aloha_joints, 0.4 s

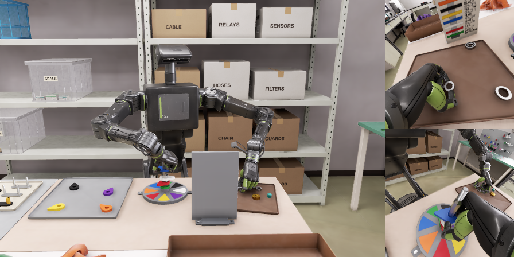R joints 77 30 -80 69 121 -92 -59, 450 -115 108, -37 -10 -92, -27 96 1, 23, tips 17 20 106, 17 73 108, 6 44 64, -10 43 57, -22 41 52. L joints 58 59 -79 97 72 -33 34, 515 213 2, -7 -37 -92, -98 21 -1, 12, tips 18 -27 106, 17 -66 108, 6 -43 67, -10 -40 59, -21 -40 54. Torso joints 391. Base. Camera 1701 -311 642, -93 24 -26, 25 97 0
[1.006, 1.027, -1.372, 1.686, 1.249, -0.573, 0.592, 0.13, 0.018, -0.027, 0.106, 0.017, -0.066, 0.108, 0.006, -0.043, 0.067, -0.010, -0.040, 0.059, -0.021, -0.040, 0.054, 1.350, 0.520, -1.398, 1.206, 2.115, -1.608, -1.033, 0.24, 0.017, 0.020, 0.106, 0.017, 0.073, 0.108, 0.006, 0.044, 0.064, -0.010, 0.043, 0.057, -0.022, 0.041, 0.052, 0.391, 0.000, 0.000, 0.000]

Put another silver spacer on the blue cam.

[1.005, 1.026, -1.372, 1.685, 1.250, -0.572, 0.591, 0.00, 0.017, -0.035, 0.103, 0.019, -0.056, 0.104, 0.006, -0.044, 0.064, -0.010, -0.041, 0.057, -0.021, -0.040, 0.052, 1.313, 0.513, -1.401, 1.187, 2.090, -1.587, -1.064, 0.08, 0.017, 0.023, 0.106, 0.017, 0.068, 0.106, 0.006, 0.044, 0.064, -0.010, 0.043, 0.057, -0.021, 0.041, 0.052, 0.391, 0.000, 0.000, 0.000]
